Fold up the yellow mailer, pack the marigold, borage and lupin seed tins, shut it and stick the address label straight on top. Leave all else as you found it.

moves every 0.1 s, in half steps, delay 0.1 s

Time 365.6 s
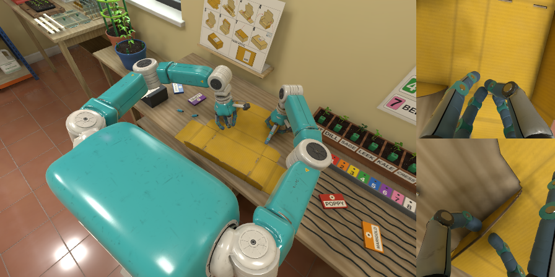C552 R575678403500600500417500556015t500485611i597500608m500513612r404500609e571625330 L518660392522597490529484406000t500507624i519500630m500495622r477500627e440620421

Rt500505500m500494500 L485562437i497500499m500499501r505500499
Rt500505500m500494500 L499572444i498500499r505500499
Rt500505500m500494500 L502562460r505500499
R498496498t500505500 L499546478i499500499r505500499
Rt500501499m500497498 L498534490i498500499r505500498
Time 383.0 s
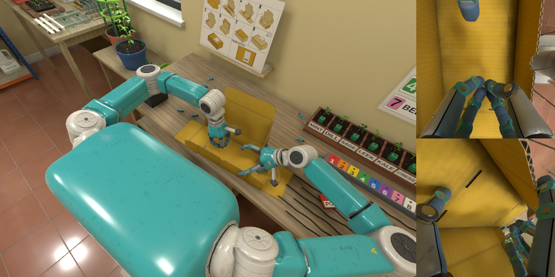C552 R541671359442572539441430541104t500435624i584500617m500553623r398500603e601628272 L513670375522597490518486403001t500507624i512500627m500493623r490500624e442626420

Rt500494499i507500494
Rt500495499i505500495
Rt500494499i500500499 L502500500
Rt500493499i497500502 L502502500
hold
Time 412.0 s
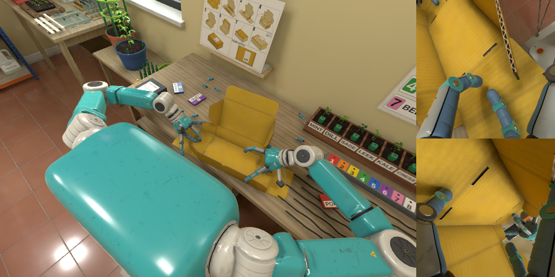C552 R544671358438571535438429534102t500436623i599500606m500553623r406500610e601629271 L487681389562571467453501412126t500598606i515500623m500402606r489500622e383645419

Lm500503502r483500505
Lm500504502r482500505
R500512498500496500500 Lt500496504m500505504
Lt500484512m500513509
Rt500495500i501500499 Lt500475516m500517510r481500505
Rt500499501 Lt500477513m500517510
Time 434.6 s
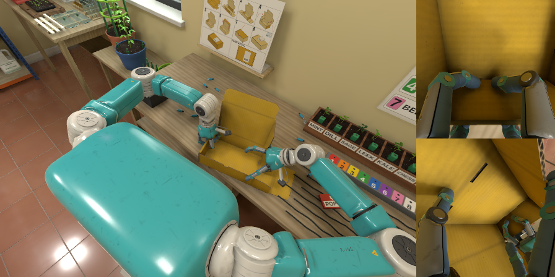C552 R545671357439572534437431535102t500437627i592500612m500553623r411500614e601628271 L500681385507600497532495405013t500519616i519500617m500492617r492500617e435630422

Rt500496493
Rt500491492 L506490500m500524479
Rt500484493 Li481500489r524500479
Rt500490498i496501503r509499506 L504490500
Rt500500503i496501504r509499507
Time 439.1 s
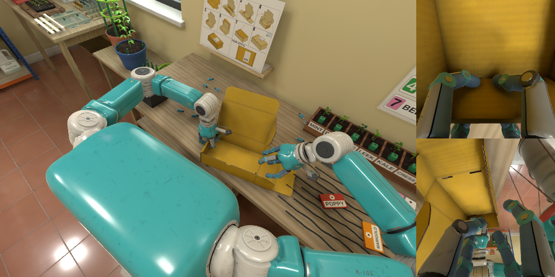C552 R549645340454584529411459478017t500492624i539500629m500523627r469500633e600611258 L501681385508600496532494406015t500521618i519500618m500493617r494500617e434631422

Ri486500498m500487497 Li491503496r513502491
Ri486500497r501500500 L498498502500502500500i491503496r513502491
Ri487500497r496500500 L500498510500504500500i491503496r513502491
Ri487500497m500498499 L501498520500508500500i491503496r513502491
Ri490500497r496500500 L501498528500512500500i491503496r513503491
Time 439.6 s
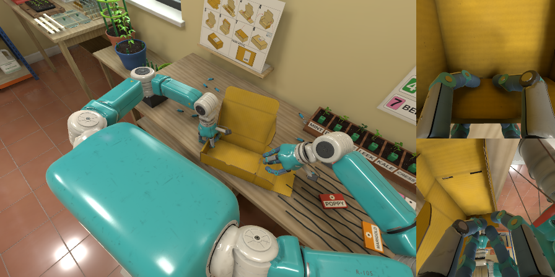C552 R549645340454584529411459478001t500494623i517500626m500507624r476500632e600611258 L501681386508600496531494405015t500521618i519500618m500493617r494500617e434630423

Ri493500498r495500500 L500498534498514500500t500497498i491503495r513503491
L500498536498516500500i491503495r513503491
L502498536500516500500t500494497i487503493m499515489r516503488
L502498534500516500500t500497499i491504496m499511492r513503491
L500498532500514500500i491504496m499511492r513503491
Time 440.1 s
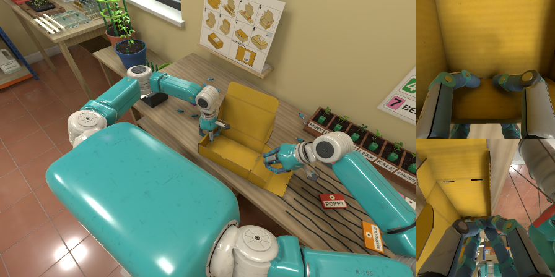C552 R549645340454584529411459478000t500493623i509500624m500507623r476500632e600611258 L502681396507600495516494402015t500521618i519500618m500493617r494500617e430629424

R498496500 L501498524500510500500i491504496m499511492r513503491
L499498512i491504496r513503491
L500498504i491504496r513503491
Li491504496m499511493r513503491
Li491504496m499511493r513503491
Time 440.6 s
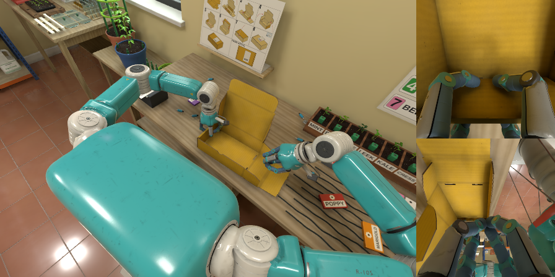C552 R549645340454584529411459478000t500493623i509500624m500507623r476500632e600611258 L502681401507600495510494401015t500521618i519500618m500493617r494500617e429629424

Li491504496m499511493r513503491
R492498504500502500500 Li491504496m499511493r513503491
R477500515500504500500 Lt500496498i491504496m499511493r513504491
R456504532500508500500 Li491504496m499511493r513504491
R434508551502514498500 Li491504496m499511493r513504491
R419510562502518498500 Li491504496m499511493r513504491
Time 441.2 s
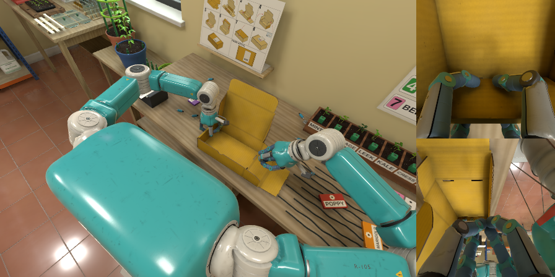C552 R542646345456584531410459482000t500493623i509500624m500507623r476500632e601613269 L502681401507600495510494401015t500521618i519500618m500493617r494500617e429629424

R413508566502518498500e491500614 Li491504496m499511493r513504491
R413508564502518498500 Li491504496m499510493r513504491
R413510564502518498500 Li491505496m499510493r513504491
R415510564502518500500 Li491505496m499510493r513504491
R415510566502520500500 Li491505496m499510493r513504491
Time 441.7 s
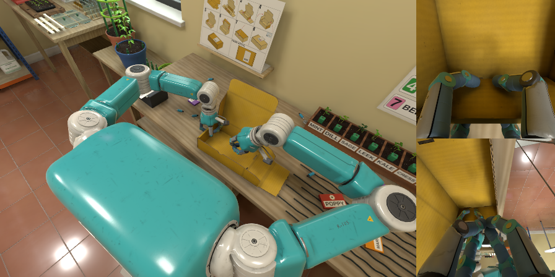C552 R519650363464585539408462497000t500493623i509500624m500507623r476500632e594614301 L502681401507600495510494401015t500521618i519500618m500493617r494500617e429629424

R417512562502518500500 Li491505496m499510494r513504491
R423516556502514500500 Li491505496m499510494r513504491
R434522549502510500500 Li491505496m499510494r513504491
R444530541 Li491505496m499510494r513504491
R454534532 Li491505496m499510494r513504491
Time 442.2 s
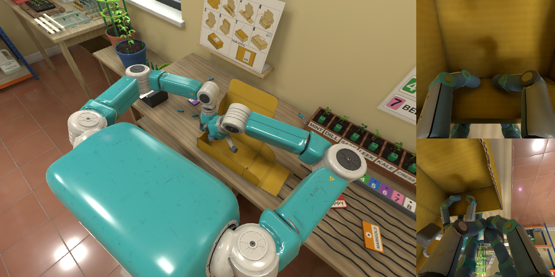C552 R500654378469584544408462508000t500493623i509500624m500507623r476500632e581615321 L502681401507600495510494401015t500521618i519500618m500493617r494500617e429629424

R467532524 Li491505496m499510494r513504491
R477526515 Li491505496m499510494r513504491
R488520505 Li491505496m499510494r513504491
R498516500 Li491505496m499509494r513504491
R500516498 Li491505496m499509494r513504491
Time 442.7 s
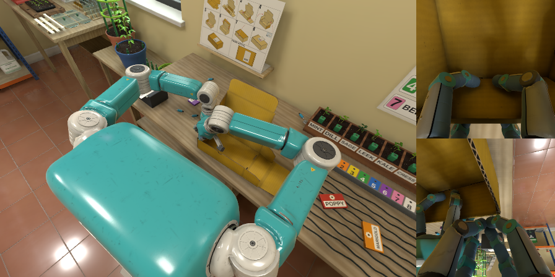C552 R492663384469584545408462508000t500493623i509500624m500507623r476500632e574621328 L502681401507600495510494401015t500521618i519500618m500493617r494500617e429629424

R502516498i496500498 Lt500495498i492505496m499509494r513504491
R502518496i495500498 Lt500492496i488505494m499513491r516504487
R502522496i495500498 Lt500489494i484505491m499517488r520504484
R504524498i495500499 Lt500487492i480505488m499520484r522504480
R504524498 Li480505488m499520484r522504480
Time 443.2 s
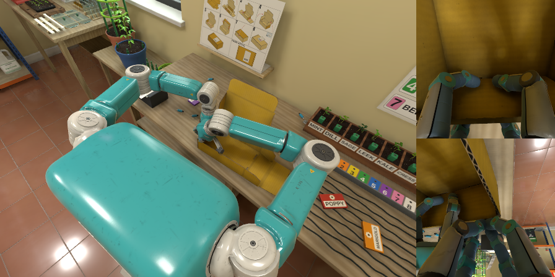C552 R492665384468583546408461507000t500495622i506500623m500508624r476500632e574623328 L502681401507600495510495401015t500521618i519500618m500493617r494500617e429629424

Ri496500500 Li480505489m499520485r522504481
Ri497500500 L500494498498502500500i480505488m499519485r522504480
Ri498500501 Li480505488m499519485r522504480
Ri499500501 Li481505488m499519485r522504480
Ri500500501 Lt500494497i488505493m499513491r517504487
Ri501500500 Lt500499500i495506498m499506497r510505493
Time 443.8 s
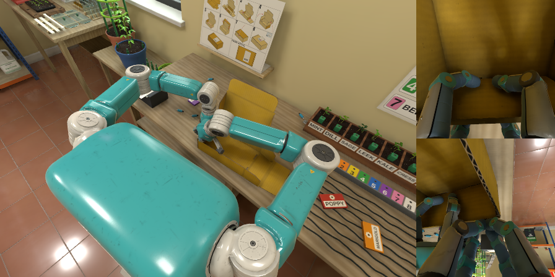C552 R492665384468583546408460507001t500495622i505500623m500509624r476500632e574623328 L502681401506600495510495401014t500521618i519500618m500493617r494500617e430629424

Ri502500500 Lt500503501i500506500m499502499r506505496
Ri503500500 Lt500505501i503506501m499498501r503505498
Ri504500501 Lt500503501i506505502m500502498r500504500
Ri505500502 L500496500t500494499i498506500m500511497r510500498
Ri505500503 Lt500497501i496500500m500511498r509500499
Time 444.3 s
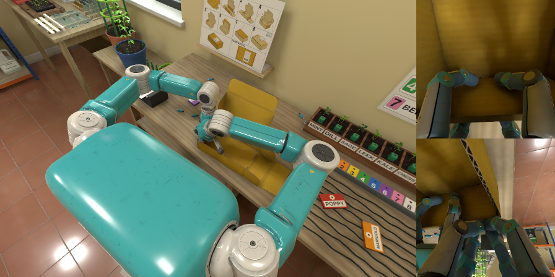C552 R492665384468583546408461507000t500495622i506500622m500509624r476500632e574623328 L502681400507600495510494401019t500524619i523500620m500492618r493500617e429629424

Ri505500504 Lt500499501m500509498r508500498
Ri503500503 Lt500499501m500509497r508500497
Ri502500503 Lt500498500i498500500
Lt500499500i499500500m500508496r507500497
Lt500501500i501500500m500505497r505500498
Ri503500503 Lt500502501i504500501m500503499r503500500
Ri504500503 Lt500503501i505500501m500501499r501500500
Ri505500503 Lt500503501i506500502m500501500r500500501
Ri506500503 Lt500504501m500501500
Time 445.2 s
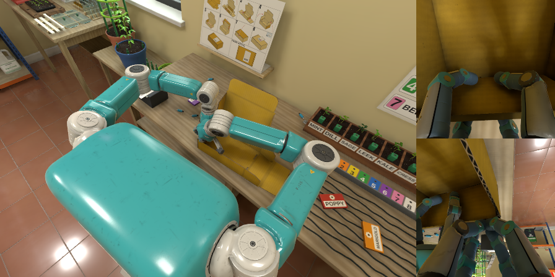C552 R492665384468583546408461507001t500495622i506500623m500509624r476500632e574623328 L502680401507600495510494401020t500525622i524500621m500492621r493500621e429629424

R504526498 Lm500501500
R504528498 Lt500495501i495500501m500488501r487500501
R504530498i507500503 Li493500501m500486501r485500501
R504532498i508500503 Li493500501
R504534498i509500503 Li495500500
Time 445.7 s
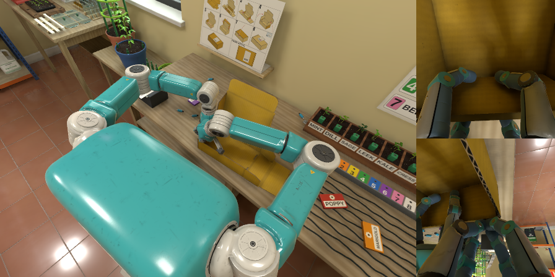C552 R492665384468583546408460507001t500495622i506500623m500509624r475500632e574623328 L502681400507600495510494401027t500525623i525500623m500485623r485500623e429629424

Rt500497502i510500504
R504534496t500495504i511500505
Rt500493505i509500505
Rt500491506i507500504 Lt500498500
Rt500488506i505500504 Li499500500
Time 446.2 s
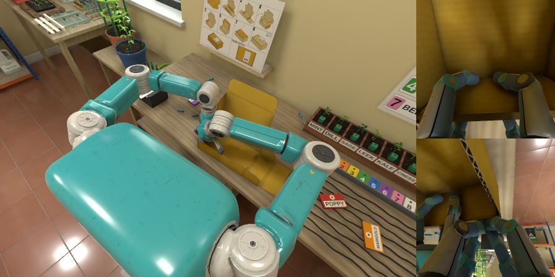C552 R492665384468582547408460507000t500496623i506500622m500509624r475500632e575623327 L502681400507600495510494401032t500523623i521500623m500477623r478500623e429629424

Rt500486506
Rt500496501i500500501 Li500500499
Rt500495500 L502498500
Rt500493500 L506498498t500498499
Rt500496502i502500502
Rt500498503i503500503 Lt500500499i501500500
R500498502500500500500 Lt500501500
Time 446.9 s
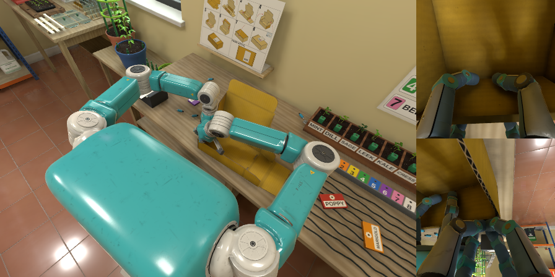C552 R492666384468582546408460507001t500495620i505500621m500509624r475500632e575623327 L502681400507600495510494401030t500521623i521500623m500477623r478500623e430629424

R500500502t500497505
Rt500499502i501500501 L500498500i501500501
Ri499500500
Rt500498499i499500499 Li501500501
hold
R500518498496500498500t500497498
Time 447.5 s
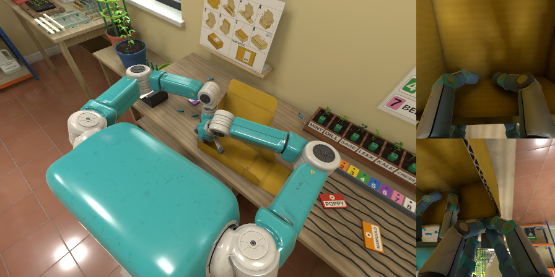C552 R492665384468582547409460507001t500494623i507500624m500509624r475500632e575623327 L503681400507600495510494401031t500522623i523500624m500477623r478500623e430629424

R504538496494502498500t500499500 L502498498
R506544496492502498500 L504498498i500500499
R506542496t500497505i502500503
R506542498t500498505
Rt500500504i502500502r496500500
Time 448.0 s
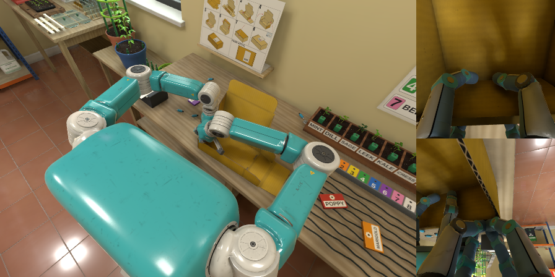C552 R492666384468582546409460507001t500495620i505500621m500509624r475500632e575624327 L503680400507600495510494401031t500522623i523500623m500477623r478500623e431629424

Rt500497505
Rt500494505
Rt500491505
Rt500487505 L502500506
Rt500483504
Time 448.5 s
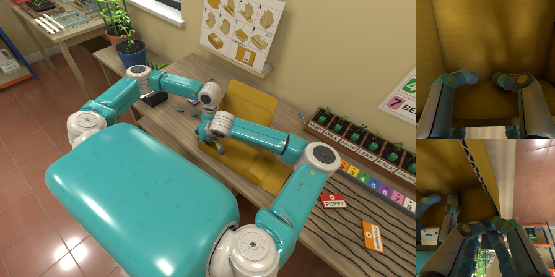C552 R492665384468582547409460507000t500498623i506500622m500509624r476500632e575624327 L503680400507600495510494401031t500522623i523500623m500477623r478500623e431629424

Rt500483504
Rt500482504
Rt500480506i500500503
R502538500t500480508i498500502 Li499500501
R502530502t500484509i497500501
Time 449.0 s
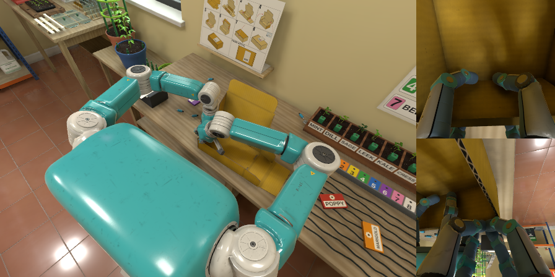C552 R492666383468583546408460507002t500494619i505500620m500509624r476500632e575624327 L503681400507600495510494401031t500522623i523500623m500477623r478500623e431629424

R502504504t500502503i509500506m500495498
R500480500498498498500t500513498i516500510m500490495
R502460496t500514496i517500509m500488494 Li500500499
R517446485500498500500t500510496i518500508m500490495
R529442473t500506497i507500503
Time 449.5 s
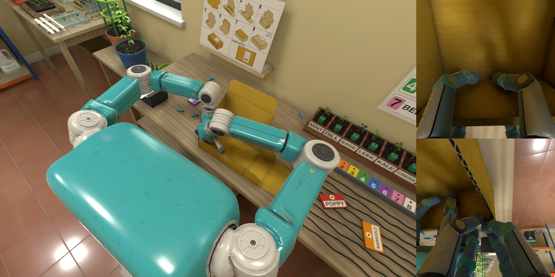C552 R493663383469584544408462508004t500490625i507500623m500508623r476500632e576620327 L503681401507600494510494401031t500522623i522500623m500477623r478500623e431629424

R535450472500498500500i498500499
R531464475t500501499i494500498
R517482485i495500498
R504494494
hold
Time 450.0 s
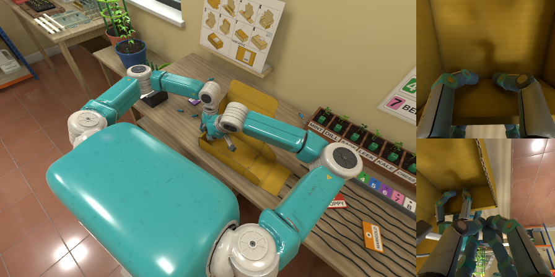C552 R500654377468584543408462506000t500492624i510500625m500502621r476500632e581616321 L503681400507600494510494401031t500522623i522500623m500477623r478500623e431629424

hold
R513492489 Lt500505500i505500500m500495500r495500500
R529486477 Lt500514500i514500500m500487500r486500500
R552478460500502502500 L498494494502498502500t500517500i517500500m500484500r483500500
R569474447496506506500 L496492490504498504500m500487500
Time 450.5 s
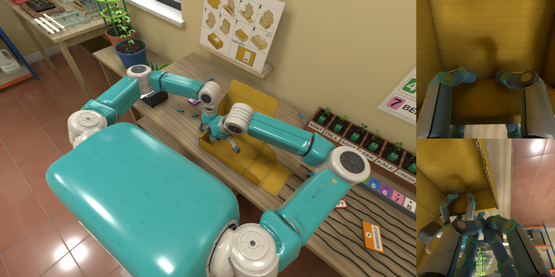C552 R507651373468584543408461507000t500491624i510500625m500502621r476500632e586615314 L503681400506600495510494401052t500534623i532500623m500468623r468500623e431629424

R581480442487514511500 L495488484506498508500t500506500
R585488442481520519500e549494394 L491486480508496510500i503500500
R587494442477526523500e541498390 L491484480508494510500
R587496440475530523500 L491484482508494508500
R587500442475528523500 L493488484508496506500
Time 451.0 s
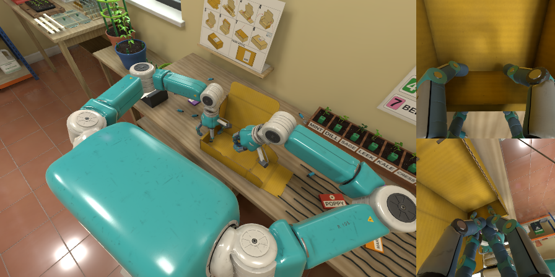C552 R528648359462585537418451529000t500491624i510500625m500502621r476500632e597614291 L501678396499600500514500401065t500540623i539500623m500461623r460500623e435626423

R589502448479524521500 L495490488504498506500
R592512458485518515500 L496494494502500504500
R591524472493510512500
R583536490502502510500
R570540501506500508500
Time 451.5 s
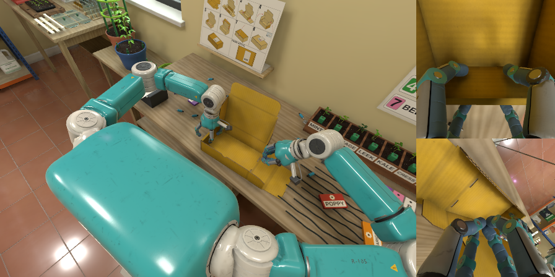C552 R552652348454583532433444549000t500491624i510500625m500502621r476500632e601615264 L500676395496600503515504401066t500540623i539500623m500461623r460500623e437624422

R546534510506500506500
R525524513504500504500
R510512508502500502500
hold
hold
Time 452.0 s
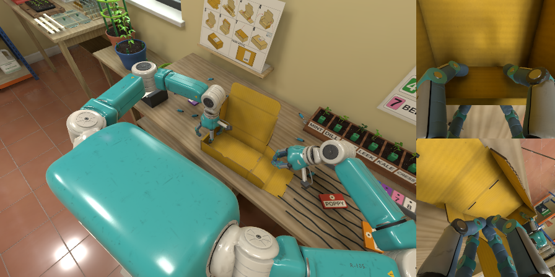C552 R561659351450579535436439547000t500491624i510500625m500502621r476500632e601620261 L500676395496600503515504401066t500540623i539500623m500461623r460500623e437624422

hold
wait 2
L498496494
hold
L498496496
hold
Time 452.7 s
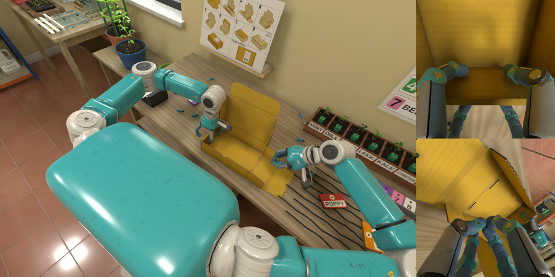C552 R561659351450579535436439547000t500491624i510500625m500502621r476500632e601620261 L500676394496600503515504401066t500540623i539500623m500461623r460500623e437624422

hold
Rt500499498i515500504m500504498r480500500 Lt500503500i504500500m500496500r497500500
Rt500488493i562500499m500522492r444500489 Lt500512500i512500500m500488500r489500500
Rt500486488i577500489m500525493r430500476 Lt500520500i520500500m500480500r480500500
Rt500484491i565500484m500523495r442500475 Lt500520500i523500500m500477500r477500500
Rm500511496r469500481 Lt500516500
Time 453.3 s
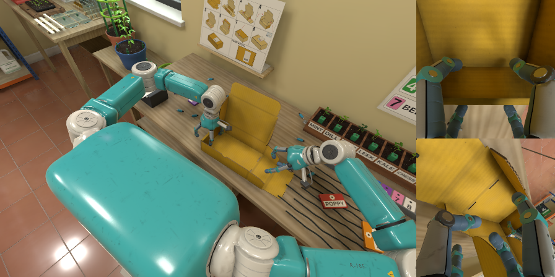C552 R561659351450579535436439547025t500481615i568500626m500519614r424500623e601620261 L500676394496600503515504401094t500554624i553500624m500447624r447500624e437624422

hold
Rt500500498i510500493
Rt500500498i507500494
Rt500499499r499500499
Rt500499500i503500497
